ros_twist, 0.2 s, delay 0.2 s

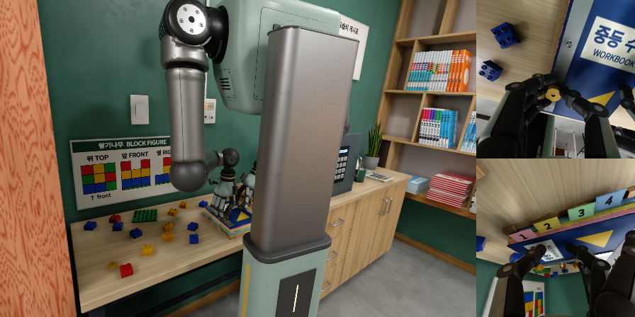R 322 -75 58, -3 52 -85, -100 4 6, 31, tips 0 -25 145, 23 103 129, 0 24 147, -23 103 129. L 246 27 63, -2 5 -100, 37 -93 -6, 16, tips 0 15 144, 23 -7 143, 0 -19 147, -23 -12 145. Base. Camera -562 388 534, 86 -43 -26, -43 -90 7

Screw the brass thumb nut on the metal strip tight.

right_twist: {linear: {x: 0.000, y: 0.000, z: 0.000}, angular: {x: 0.00, y: 0.00, z: 0.00}}
right_gripper: {position: 0.033}
right_thumb: {thumb_x: 0.000, thumb_y: 0.000, thumb_z: 0.000}
right_index: {index_x: 0.000, index_y: 0.000, index_z: 0.000}
right_middle: {middle_x: 0.000, middle_y: 0.000, middle_z: 0.000}
right_ring: {ring_x: 0.000, ring_y: 0.000, ring_z: 0.000}
left_twist: {linear: {x: 0.004, y: -0.002, z: -0.005}, angular: {x: 0.01, y: 0.01, z: -0.11}}
left_gripper: {position: 0.001}
left_thumb: {thumb_x: 0.000, thumb_y: 0.000, thumb_z: 0.000}
left_index: {index_x: 0.000, index_y: 0.000, index_z: 0.000}
left_middle: {middle_x: 0.000, middle_y: 0.000, middle_z: 0.000}
left_ring: {ring_x: 0.000, ring_y: 0.000, ring_z: 0.000}
cmd_vel: {linear: {x: 0.000, y: 0.000}, angular: {z: 0.00}}
